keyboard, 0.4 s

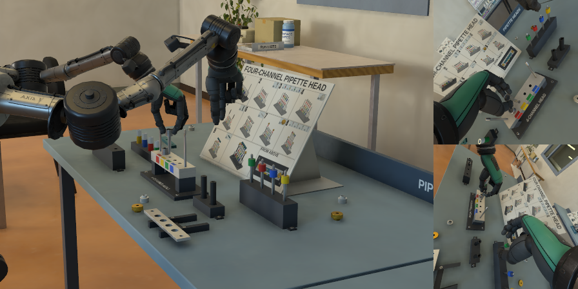R 2 328 1561, 0 100 1, 8 -1 100, 33, tips 15 23 124, 24 71 125, 6 71 125, -10 40 66, -22 39 60. L -118 403 1765, 1 100 0, -100 1 -1, 13, tips 15 -31 125, 24 -59 126, 6 -60 126, -10 -41 62, -21 -39 56. Base. Camera 548, 0 24 97, 100 0 0

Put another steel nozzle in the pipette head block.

L> f8 i1 l1 x13
